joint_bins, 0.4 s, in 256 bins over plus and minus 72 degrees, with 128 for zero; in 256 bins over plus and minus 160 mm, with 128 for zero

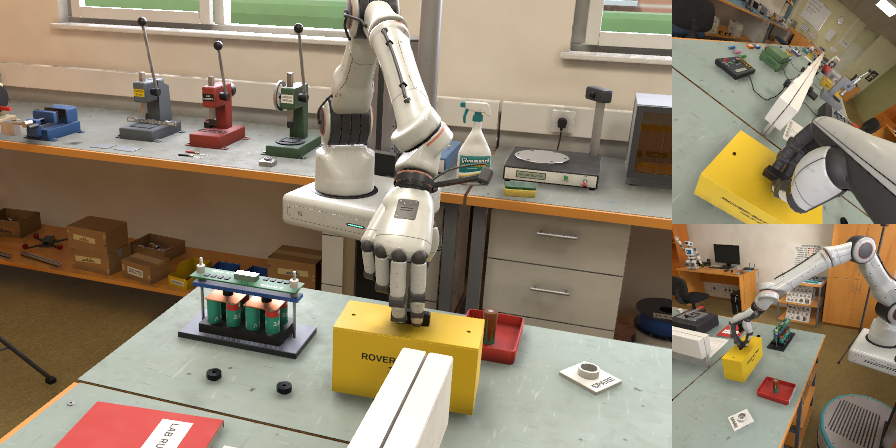R joints -42 34 86 -43 35 44, 634 466 152, 0 1 -100, 97 25 0, 9, tips 21 51 176, 34 80 178, 9 81 177, -14 58 82, -30 58 74. Torso joints 525. Base. Camera 1651 927 686, -81 -48 -33, -52 85 2

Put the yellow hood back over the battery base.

128 127 127 130 131 124 0 128 128 128 128 128 128 128 128 128 128 129 127 127 128 127 128 128 128 128
